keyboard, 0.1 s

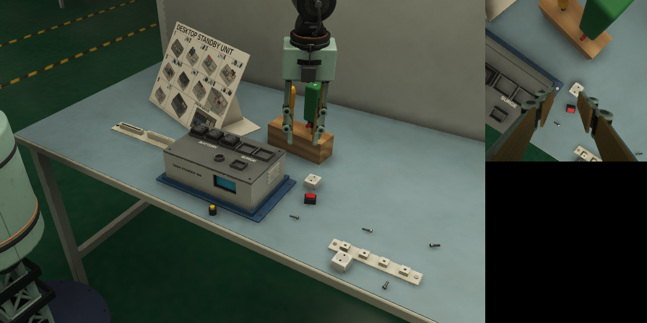R 140 601 1003, -1 100 0, 100 1 -9, 50. Base. Camera 759, -1 56 83, 100 2 0

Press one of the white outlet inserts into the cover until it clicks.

> d7 f12 s1 e4
